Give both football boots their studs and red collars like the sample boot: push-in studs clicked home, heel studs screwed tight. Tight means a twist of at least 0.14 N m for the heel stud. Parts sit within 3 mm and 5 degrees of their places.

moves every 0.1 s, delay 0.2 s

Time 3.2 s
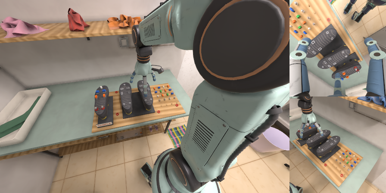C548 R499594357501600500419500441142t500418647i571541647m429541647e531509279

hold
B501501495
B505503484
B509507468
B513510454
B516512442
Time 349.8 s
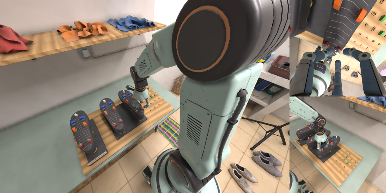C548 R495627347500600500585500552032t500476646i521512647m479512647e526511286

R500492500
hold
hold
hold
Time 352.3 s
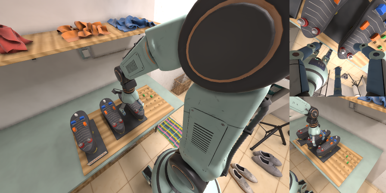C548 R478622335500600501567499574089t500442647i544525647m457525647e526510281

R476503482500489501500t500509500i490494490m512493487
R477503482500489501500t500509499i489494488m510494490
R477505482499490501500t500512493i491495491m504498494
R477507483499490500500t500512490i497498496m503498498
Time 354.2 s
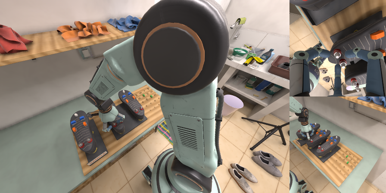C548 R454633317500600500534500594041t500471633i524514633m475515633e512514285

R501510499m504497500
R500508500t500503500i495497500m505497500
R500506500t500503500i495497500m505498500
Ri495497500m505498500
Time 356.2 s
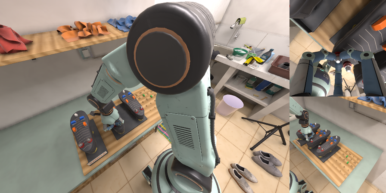C548 R454638317500600500560500580013t500486632i515505633m489509632e509515286

R500500500500510500500
R500500500499511500500
R500500500499511500500i469490472m524481474
R500500500500511500500
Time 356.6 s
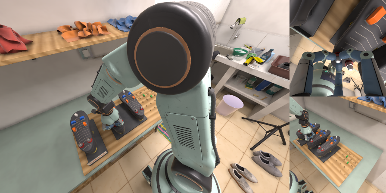C548 R454638317500600500572500569013t500486632i515504633m489510632e509515286

R500500500500510499500
R500500500500510499500i468491472m523480474
R500500500500508500500
R500500500500505501500
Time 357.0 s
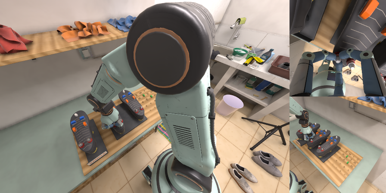C548 R454638317500600500582499557013t500486632i515504633m489510632e509515286

R500500500500504500500i468492472m523479473
R500500500500504500500
R500500500499504500500
R500500500499504500500i467493471m522478473
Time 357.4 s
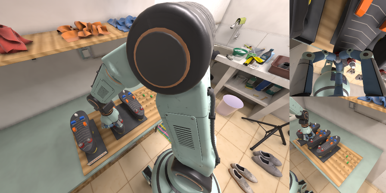C548 R454638317500600501586500552013t500486632i515504633m489510633e509515286

R500500500500504500500
R500500500500504500500
R500500500500504500500
R500500500500504500500i467494472
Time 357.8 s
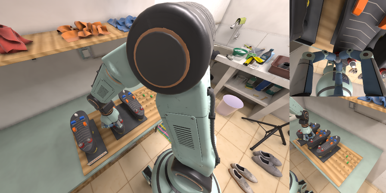C548 R454638317500600500588500547013t500486632i514504633m489510633e509515286

R500500500500504500500
R500500500500505500500
R500500500500505500500t501518484i467494471m522477472
R500500499500504500500
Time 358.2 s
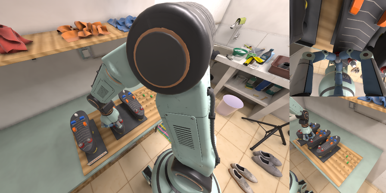C548 R454638317500600500591500542013t500486632i514505633m489510633e509515286

R500500499500504500500
R500500500499504500500
R500500500499504500500
R500500499500504500500
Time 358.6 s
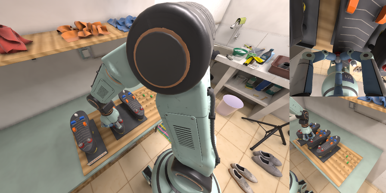C548 R454638317500600500593500538013t500486632i513507633m489510633e509515286

R500500499500505500500
R500500499500505500500t501518484i468492472m522476472
R500500499500504500500
R500500499500504500500
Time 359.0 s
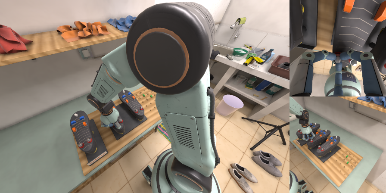C548 R454638317500600500595500533013t500486632i513507633m489510633e509515286

R500500499500505500500
R500500499500505500500
R500500499500504500500
R500500499500504500500
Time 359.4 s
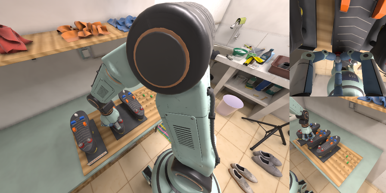C548 R454638317500600500596500528013t500486632i512508633m488509633e509515286

R500500500500500500500
hold
hold
hold
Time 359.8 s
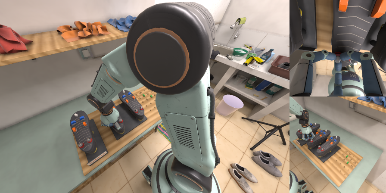C548 R454638317500600500596500527013t500486632i512508633m488508633e509515286

hold
Rt501518485i471490473m523479473
Rt500509493i485494489m513490489
R500499499t500499500i499500500m501500500
R500498499t500497500i502501500m498501500
R500498500t500495500i503502500m496502500
R500497500t500489500i510506499m489505499
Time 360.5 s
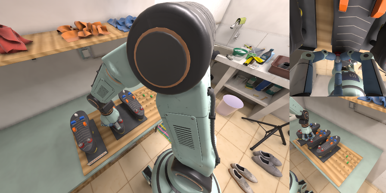C548 R454637317500600500596500527015t500484632i513509634m488509633e510515286

R500495500t500488501i513507499m487506500
R500490500i510505500m490504500
R500487500500498500500t500496500i505502500m495502500
R501489500500487500500i501500500m499500500
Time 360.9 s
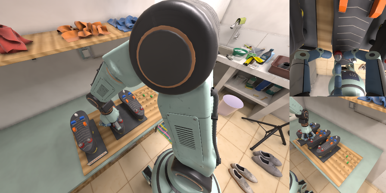C548 R454635317500600500596500527040t500472633i524515633m476514633e511514285

R502494501500475500500
R504496504500466500500
R506496505500460500500
R508497506500455500500
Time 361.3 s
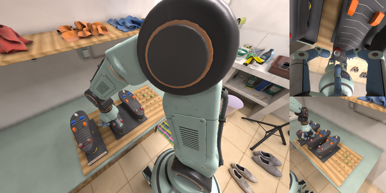C548 R455631317500600500582500558042t500471632i525515633m475515633e513513284

R509499507500452500500
R509501507500449500500
R509501507500449500500
R508502506500451500500
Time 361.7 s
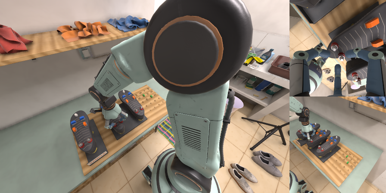C548 R459631320500600500523500597042t500471632i525515633m475515633e515512284

R507503505500453500500
R505504504501459500500
R503505503501466500500
R502504501500478499500
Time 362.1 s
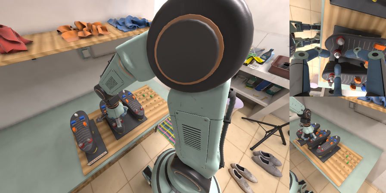C548 R462632322500600500455500589042t500471632i525515633m475515633e516512285

R501502500500488500500
R500501500500495500500
hold
hold
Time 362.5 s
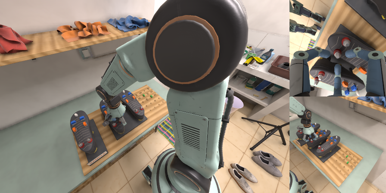C548 R463633323500600500436500577042t500471632i525515633m475515633e516513285

hold
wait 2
R500505500t500506500i496497500m504497500
R500509500
R500509500i496497500m504497500
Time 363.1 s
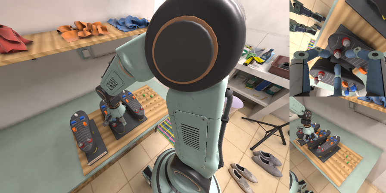C548 R462634323500600500436500577040t500472632i524515633m476514633e515513286

R500508500t500503500i495497500m505498500
R500506500t500502500m505498500
R500503500t500502500i495497500m505498500
Rt500503500i495497500m505497500
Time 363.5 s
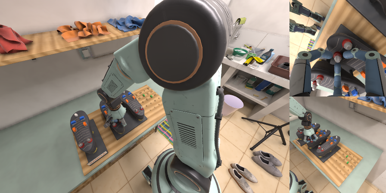C548 R462638323500600500436500577028t500478632i519511633m481511633e513514287

Rt500503500i495497500m504497500
Rt500504500i495497500m504497500
Rt500504500i495497500m500500499
Rt500504500i500500499m500500499
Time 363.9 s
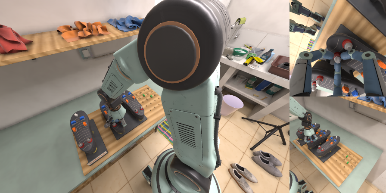C548 R462638323500600500436500577018t500481633i514508633m485508633e513514287

Rt500504500i500500499
R501500500500504500500t500502500
R500500500500509500500t500506495i487493491m511494492
R500500500500510500500t500513490i479488483m520489484
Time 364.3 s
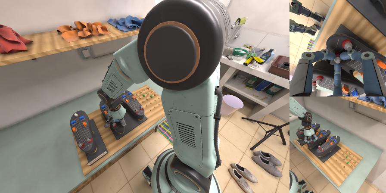C548 R463638323500600500438500578016t500485633i514508633m485509633e513514287

R500500500500510500500t500517487i475486477m524487479
R500500500500511500500t500513491i479489483m519489485
R500500500500510500500
R500500500500510500500t500515488i476488479m521487481
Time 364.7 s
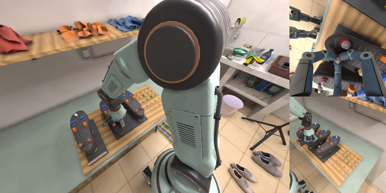C548 R462638323500600500451500587013t500486632i513506632m487508632e513514287

R500500499500511500500t500517487i474487476m523486479
R500500499500511500500t500518484i472486472m525485475
R500500500500510500500
R500500500500511500500
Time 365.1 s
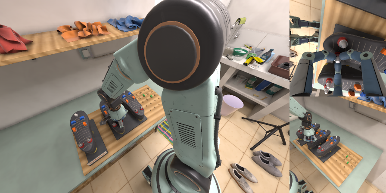C548 R462638323500600500465500594013t500486632i513506632m487508632e513514287

R500500499500511500500
R500500499500508500500
R500500500500505500500
R500500500500504500500
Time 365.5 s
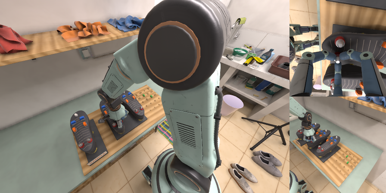C548 R462638323500600500479500598013t500486632i513506632m487508632e513514287

R500500499500504500500
R500500499500504500500
R500500500500504500500
R500500500500504500500
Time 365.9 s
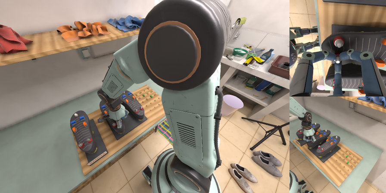C548 R462638323500600500484500599013t500486632i513506633m487509632e513514287

R500500499500504500500
R500500499499504500500
R500500500499504500500
R500500500500504500500i471487472m524484475
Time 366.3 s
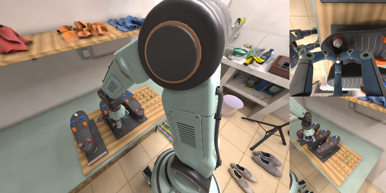C548 R462638323500600500489500599013t500487632i513506633m487509632e513514287

R500500499500504500500
R500500499500504499500
R500500499500504499500
R500500499500504500500
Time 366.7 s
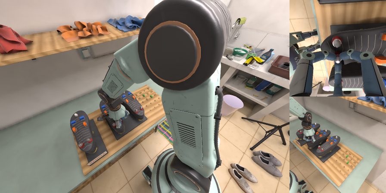C548 R462638323500600500494500600013t500486632i513506633m487509632e513514287

R500500500500504500500
R500500500500505500500
R500500499500505500500
R500500499500504500500
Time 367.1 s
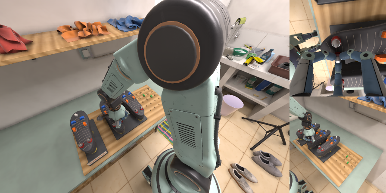C548 R462638323500600500500500600013t500486632i513506633m487509632e513514287

R500500499500504500500
R500500499499504500500
R500500500499504500500i470488472
R500500500500505500500
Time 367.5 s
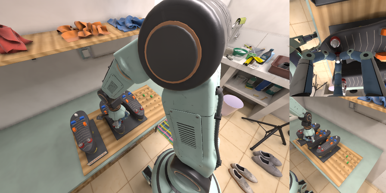C548 R462638323500600500505500600013t500487632i513506633m487509632e513514287

R500500499500505500500
R500500499500507499500
R500500500500510499500
R500501500500511500500
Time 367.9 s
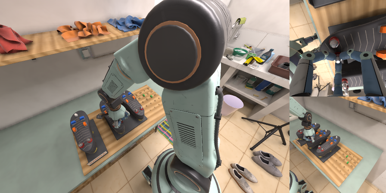C548 R462638323500600500512500599013t500487632i514506633m488510632e513514287

R500501500500511500500i469490471m523482474
R500501500500511500500
R500501500500511500500
R501501500499512500500
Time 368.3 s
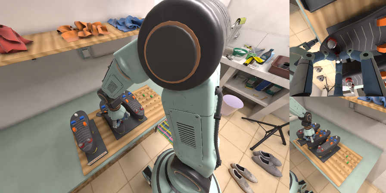C548 R462638323500600500527500596014t500487631i514505633m488511632e513514287

R501501500499512500500t501518485i468492471m522479474
R501501500500511500500
R501501499500510500500
R501501499500506499500
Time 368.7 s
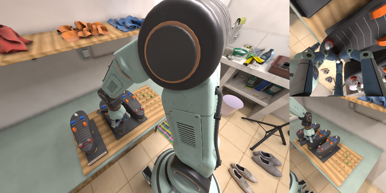C548 R462638323500600500543500590013t500487631i514505633m489512632e513514287

hold
R501501499500501500500t501517486i467493471m521477474
hold
Rt501513490i473492477m519482480
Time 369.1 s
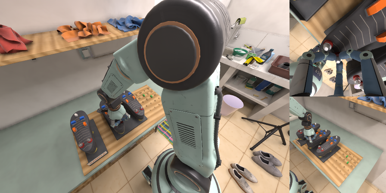C548 R462638323500600500548500588013t500487631i514504633m489512632e513514287

R501500499t500505497i490497494m507493495
Rt500499500i501500500m499500500
R501499499t500497500i503502500m497502500
Rt500495500i504503500m495503500
R500497500t500485501i512510499m485505500
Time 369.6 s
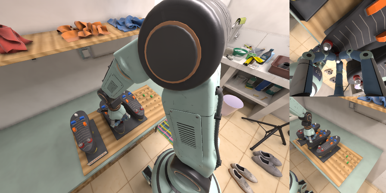C548 R462638323500600500548500588015t500486631i515504633m489512632e513514287

R500494500i512512499m488502500
R500490500t500491501i508508499
R500487501500497500500i502503500m497499500
R500491500500484500500
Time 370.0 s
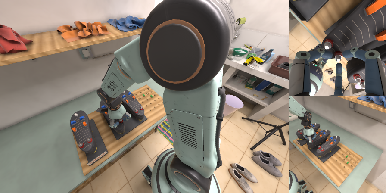C548 R463636323500600500548500588041t500472632i526514632m476516632e515513286

R500496500500470500500i498499500
R500500500500458500500
R500501500500451500500
R501502500500450500500
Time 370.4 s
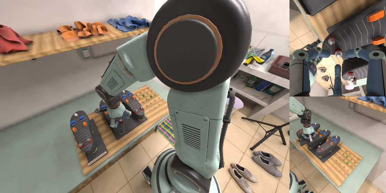C548 R463632323500600500517500598042t500471633i526515632m475515632e516512285

R501502500500452500500
R500501500500464500500
R499501501500477500500
R500500501500489500500
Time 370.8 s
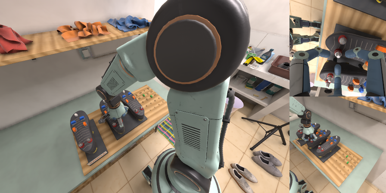C548 R463633323500600500448500585042t500471633i525514632m475515632e516513285

R500500500
hold
R500500500500500500500
hold
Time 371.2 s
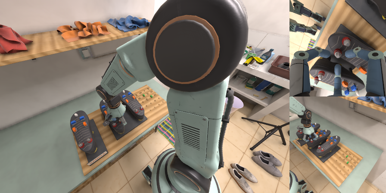C548 R463633323500600500436500577042t500471633i525514632m475515632e516513285

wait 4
R500505500t500505500i496498500m504497500
R499510500
R499510500t500505500
R500508500t500503500i496498500m504498500
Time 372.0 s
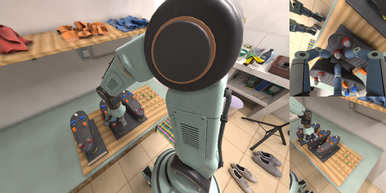C548 R463635323500600500436500577036t500475633i523513632m477513632e514513286

R500505500t500503500i496498500m504498500
R500503500t500503500i496498500m504498500
Rt500503500i496498500m504498500
Rt500503500i496498500m504498500
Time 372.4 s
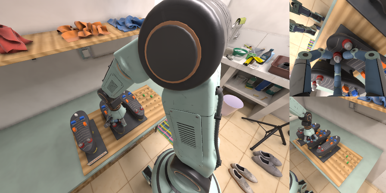C548 R462638323500600500436500577027t500479633i518511632m482511632e513514287

Rt500504500i496497500m504498500
Rt500504500i496497500m504498500
Rt500504500i496497500m504497500
Rt500504500i496498500m499500500
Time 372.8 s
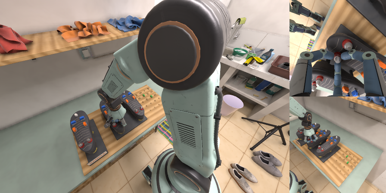C548 R462638323500600500436500577018t500483633i514508632m485509633e513514287

R500501499500504500500t500500499i499500499m501499499
R500501499500509500500t500507494i489494491m512493491
R500501500500510500500t500513489i482489483m521488483
R501500500500510500500t500515489i480488482m522487480
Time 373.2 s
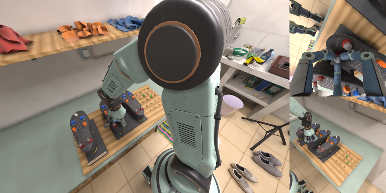C548 R462638323500600500441500581014t500485632i512507632m486508633e513514287

R501500500500511500500t500516488i478488480m523486478
R500500500500511500500t500514491i480490483m521487482
R500500499500510500500t500516489i477489480m522486479
R500500499500511500500t500518486i474488476m524484475
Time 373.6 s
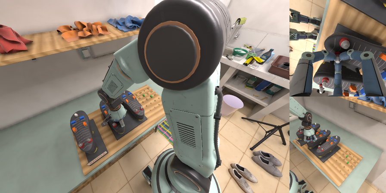C548 R463638323500600500454500589013t500486631i513506632m488509632e513514287

R500500499500511500500i473488474m525483473
R500500499500510500500t500518485
R500501499500508500500m524482473
R500501499500506500500i472489474m524481473
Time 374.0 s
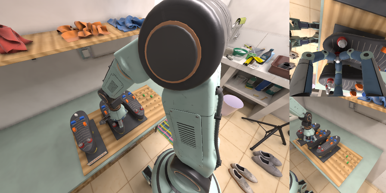C548 R463638323500600500468500595014t500486632i514505632m488510633e513514287

R500500499500504500500
R500500499500504500500
R500501499500504499500
R500501500500504499500i471490473m523480472
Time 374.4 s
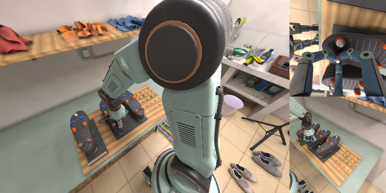C548 R463638323499600500475500597014t500486632i514505632m488511633e513514287

R500501500500507500500
R500501499500510500500
R500501499500511500500t500518486i470492474m523478472
R500501499500511500500
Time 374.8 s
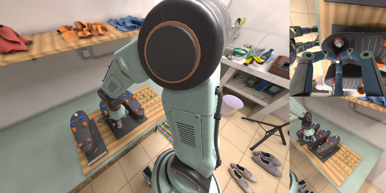C548 R462638323500600500484500599014t500486632i514504632m489511633e513514287

R500501499500511500500
R501501499500511500500
R501501499500511500500i470494473m522476471
R500501499499510500500
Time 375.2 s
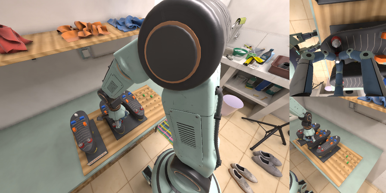C548 R462638323500600500500500600013t500486631i514503632m489512632e513514287

R500501499499508500500
R501501499500506500500
R501501499500504500500i469495474m521475471
R501501499500504500500
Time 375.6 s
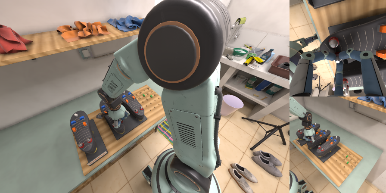C548 R462638323499600500512500599014t500486632i514504632m489512632e513514287

R501501499500505500500
R500500500500499500500i469496473m521474470
hold
hold
